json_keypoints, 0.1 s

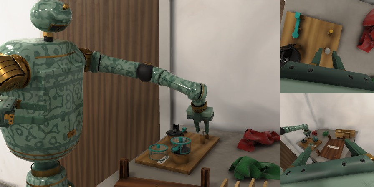R 319 -367 319, 79 57 -20, 58 -81 -4, 110. L 634 330 83, 5 37 -93, 99 -13 0, 33. Base. Camera 891 -1030 544, -37 90 -20, 93 38 -2
{"right": {"points": [223.2, -436.3, 342.3, 280.8, -314.4, 321.1, 356.2, -420.3, 316.1]}, "left": {"points": [627.7, 286.2, 194.4, 660.1, 327.0, 83.1, 607.8, 333.8, 82.9]}, "base": [0.0, 0.0, 0.000]}

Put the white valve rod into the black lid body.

{"right": {"points": [223.1, -436.2, 342.4, 280.7, -314.4, 321.2, 356.1, -420.2, 316.2]}, "left": {"points": [627.7, 287.1, 191.8, 660.3, 327.9, 80.6, 608.0, 334.7, 80.3]}, "base": [0.0, 0.1, 0.000]}
